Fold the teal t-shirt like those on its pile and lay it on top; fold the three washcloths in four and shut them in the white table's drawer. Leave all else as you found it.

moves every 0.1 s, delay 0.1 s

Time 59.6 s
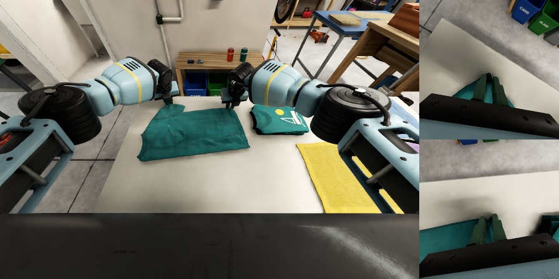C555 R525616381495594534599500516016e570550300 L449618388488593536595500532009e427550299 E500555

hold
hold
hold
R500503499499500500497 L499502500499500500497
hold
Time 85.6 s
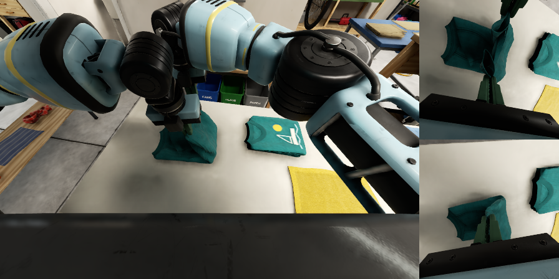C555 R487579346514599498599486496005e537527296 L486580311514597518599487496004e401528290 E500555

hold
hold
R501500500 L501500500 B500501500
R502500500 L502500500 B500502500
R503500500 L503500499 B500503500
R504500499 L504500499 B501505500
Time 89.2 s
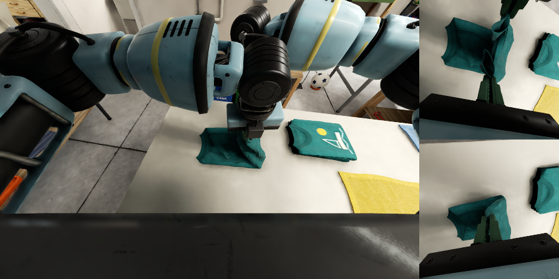C555 R531579341514599498599486496005e586523297 L530580306514597518599486495004e444526299 E500555

R509500498 L508500499 B501508500
R508500500 L508500499 B501508500
R506501500 L506500500 B500507500
R505500499 L505500499 B500505500
R504500499 L504500498 B501504500
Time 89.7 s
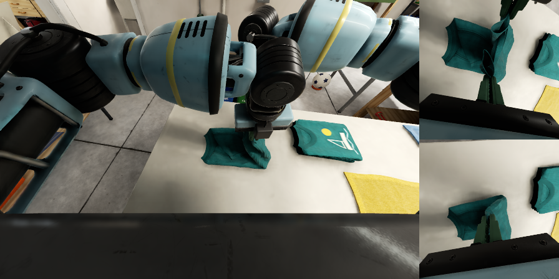C555 R535580340514599498599486496005e589523296 L533580306514597518599486495004e448526298 E500555

R504500500 L504500499
hold
hold
hold
hold
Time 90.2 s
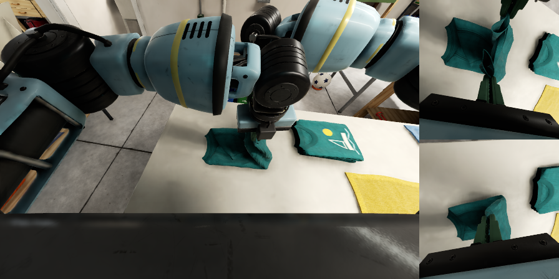C555 R536580341514599498599486496005e590523295 L535580306514597518599486495004e449526298 E500555

hold
hold
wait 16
R495503500500500498500 L495503500500500498500
R489506501500500497500 L489506500500500497500
R482510502500500495500 L482510501499500495500
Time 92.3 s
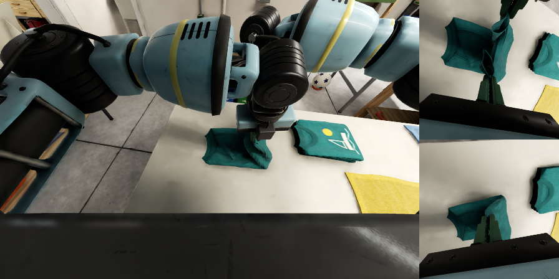C555 R535580341515599498599485496005e589523296 L534580306515597518599485495004e447527299 E500555

R479512502500501493500 L478513501499501493500
R477515501499501493500 L476516500500501493500
R478516501500500493500 L477517500500500493500
R480518501500500493500 L480518501499500493500
R481519502500500493500 L481520501499500493500
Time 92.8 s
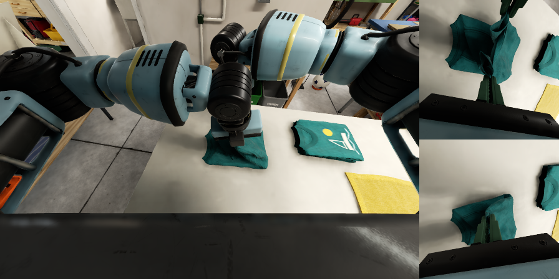C555 R525587341526596497596474495005e573527300 L523588306527595518596474495003e430534299 E500555

R482520502500500493500 L481521501500500493500e469515494
R483522501501500494500 L482522501500500493500
R484522501501500494500 L484522500500500494500
R485524501500500494500 L485524500500500494500
R486524501500500494500 L486524501500500494500
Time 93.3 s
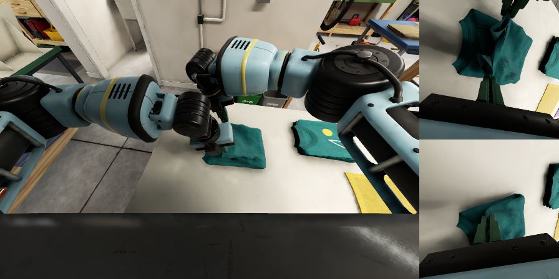C555 R515599342538592497592462495005e556534300 L513599306539591517592462495003e414544296 E500555

R488524501501500495500 L487524501500500494500
R491520501501500496500 L490520501501500496500
R494514501501500497500 L493514500501500497500
R497507500 L497507500
hold
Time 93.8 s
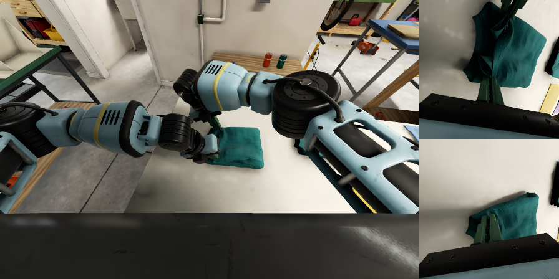C555 R509610342546589497588454494005e542543298 L506611307547586518588453495003e404554291 E500555

hold
R501500501
L500500500
hold
R499500500 L499501500
R496502500 L497503500
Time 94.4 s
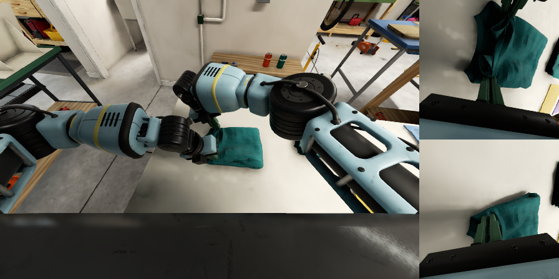C555 R509611342546589497588454494005e542543298 L506611307547586518588453495003e403554291 E500555

R494504500499500499511 L494504500500500500513
R495502500 L494501500
R497498500500500500505 L497497500500500500509
R498498500500500501500 L499497500500501501500
R498499500500500502500 L498499500500500502500e501493502
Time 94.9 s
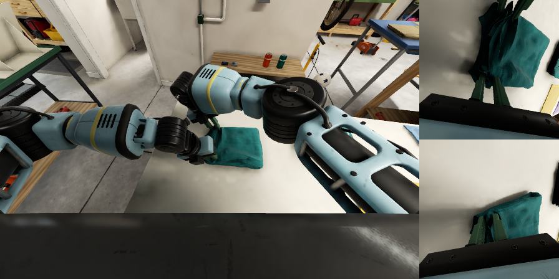C555 R507611342547588497588453494018e539544297 L504612307547586518588453495019e402555290 E500555

R494500501501500504500 L494500501500500503500
R490500501501500506500 L490500501500500505500
R484501501500500509500 L485501501500500509500
R481500501500500512507 L482500501501500513507
R484496501500500514500 L484495501500500514500
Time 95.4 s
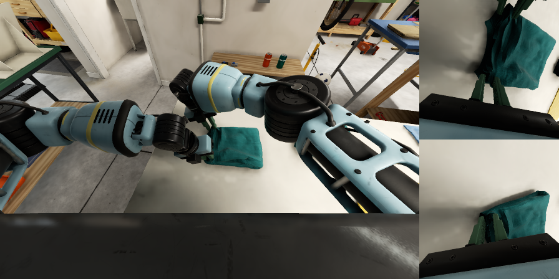C555 R502611343538592497592461494018e539544297 L500612307539590518592461494019e401551290 E500555

R490491500499500515521 L489490500499500514514
R499488499498501514500 L498488501500500514500
R506487498498501512506 L507487502500500512506
R509489498499500508500 L510489502500500508500
R507493497499500504500 L508493501500500504500
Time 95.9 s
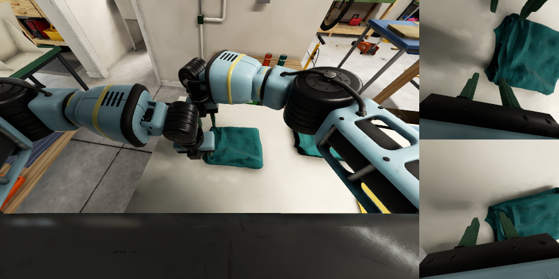C555 R498606342514599495599486494045e552541300 L496607308515597518599485494045e411542295 E500555

R503496498
L501499500
hold
hold
hold
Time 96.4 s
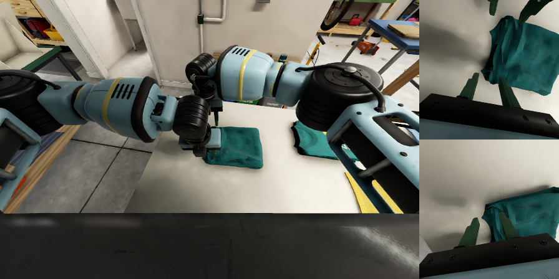C555 R500604342510599494599489494045e557539301 L498605308512598518599489494045e415541297 E500555

hold
R502505499500500501500 L501505500500500501503
R504510498 L502509499499500502506e507501502
R505511497500500501500 L504511498e507502502
R504510497500500501500 L504509499499501501500
L502506499
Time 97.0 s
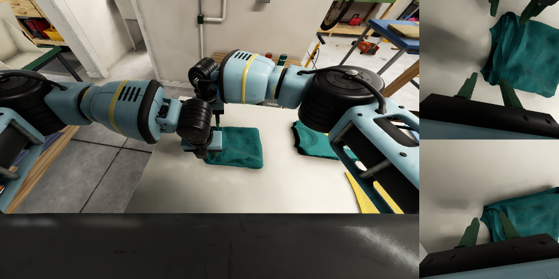C555 R502607341509599494599490494045e559541301 L499608308510598517599491494051e417541297 E500555

L500502500500500500500
R500500500
hold
R500502500 L500501500
R500508500 L501508501
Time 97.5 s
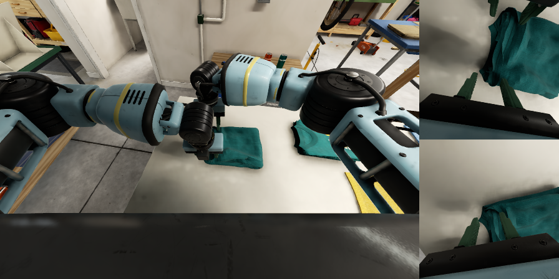C555 R502609341509599494599491494045e560542301 L500610307510598517599491494051e418542297 E500555

R500513500 L502514501
R500510500 L502510501
hold
L500500500
R500500500
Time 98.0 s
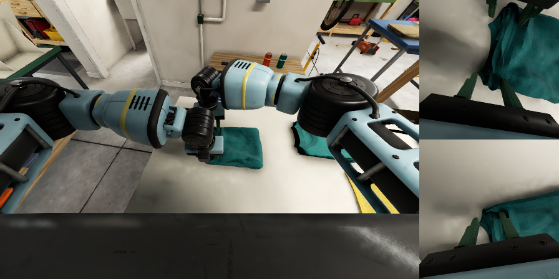C555 R502613341509599494599491494045e560544301 L500613308510598517599491494051e419545297 E500555

hold
hold
R500506500 L500506500
R500511500 L500511500
R500511500 L500511500
R500507500 L500507500
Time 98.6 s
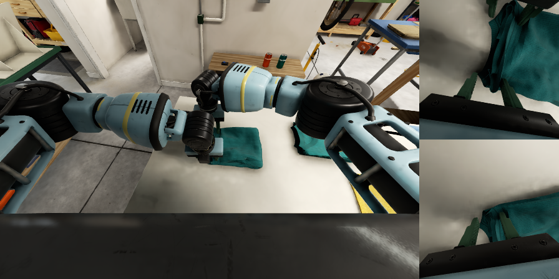C555 R502616341509599494599491494045e559545300 L500616308510598517599491494051e419546297 E500555

hold
hold
R500504500
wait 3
L500503501
hold
hold
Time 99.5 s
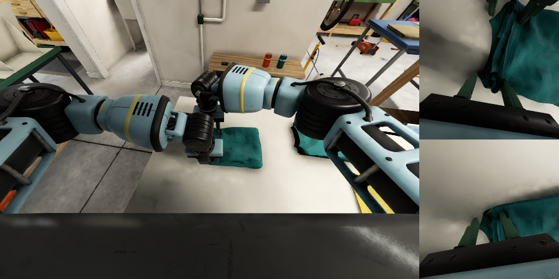C555 R502616341509599495599490494045e559546301 L500618308510598517599491494051e419547297 E500555

R501504500499500501493 L500503500500500501492
R502504500499500501490 L502503500500500501490
R503504500 L502503500500500501494
R501504499500500501490 L502503500500500501490
R502504499500500501490 L501503501
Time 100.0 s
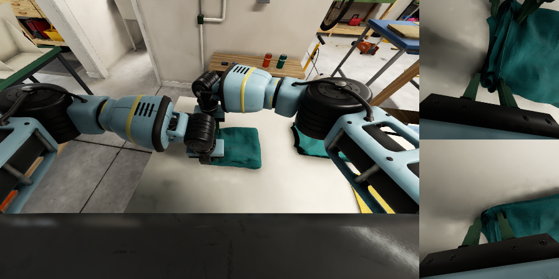C555 R503616341509599494599490494035e559546301 L501618308510598517599491493038e419547298 E500555

R502505499500500501496 L501504501499500501493
R502505500 L502504500
R502505500499500501494 L502504500500500501494
R502505499 L502504500
R502505499499500501494 L501504501500500501493
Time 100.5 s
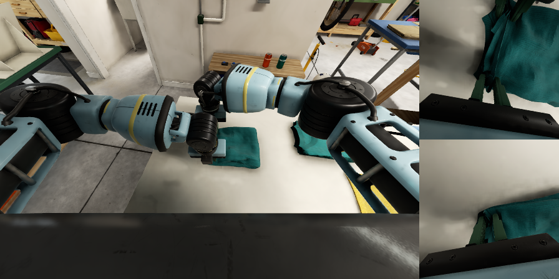C555 R504616341509599495599491493016e561546301 L503617308510598517599491493019e421548298 E500555

R503505500 L502504500
R502506500499500500496 L502505500499499500495
R503506499 L502505501
R503506499 L502504501500500501500
R503506500 L503505500
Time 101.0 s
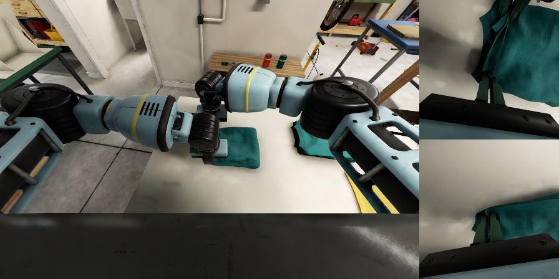C555 R505616341509599494599491493007e562546301 L504617308510598517599490494006e422548298 E500555

R504506500 L503505500
hold
R503506500500500500500
hold
hold
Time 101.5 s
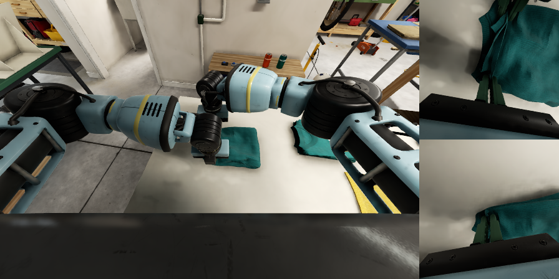C555 R506616341508600495599491494006e563546301 L505617308510598518599491494006e423548298 E500555

hold
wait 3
R500502500499500500511 L498501501499500500512
R497499500499500500524 L496498501499500500528e495495500
R496495500499500498500 L494494501500500498500e490493499
R496492500500500496514 L494491500500500496512
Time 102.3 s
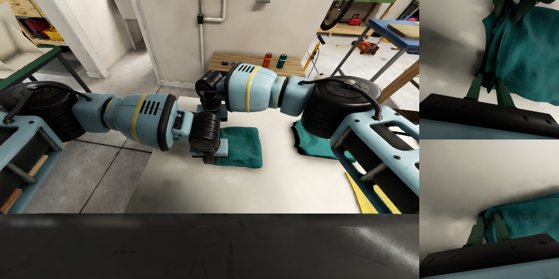C555 R505615340509599494599491494030e562545300 L504616308510598517599491494034e422547298 E500555

R498492499500500494500 L498491499500500495500
R502495499500500494500 L502494500499500495500
R503498500500500496500
L501500500
hold
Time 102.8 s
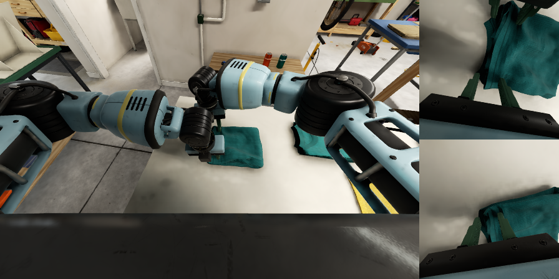C555 R505612340517598494598482494037e558543300 L503613308517597516599484494042e417546297 E500555

hold
R502506498 L504505501
R504511498 L507510502500500499500
R504511499 L505510501
R501507499 L501507501
L500504500
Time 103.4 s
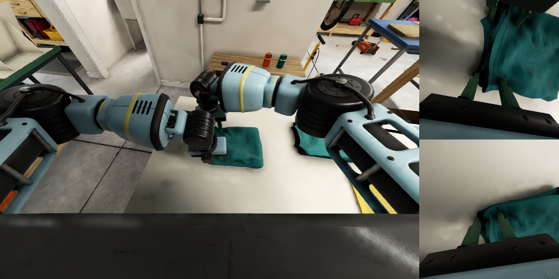C555 R506615340517598494598482494037e558545300 L505616308518597516598483494042e419548297 E500555

hold
hold
R500502500
hold
hold
hold
L500502500
hold
L500503500
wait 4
R501502500499500499494 L501503500500500499490
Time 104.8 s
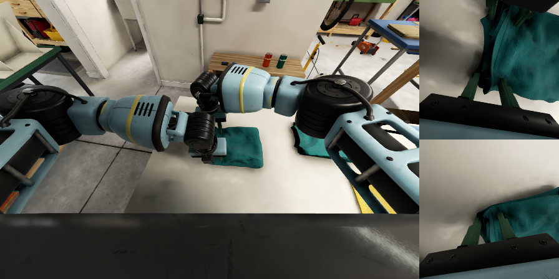C555 R506616340517598494598482494037e559545301 L505617308517597516598483494042e419549297 E500555

R502502500499500497490 L502503500500500498490
R502502500500500496500 L502503500499500497490
R502502500500500496495 L502502500499500496490
R503502500499500496500 L502502500500500495500
R502502500499500496495 L502502500500500495497
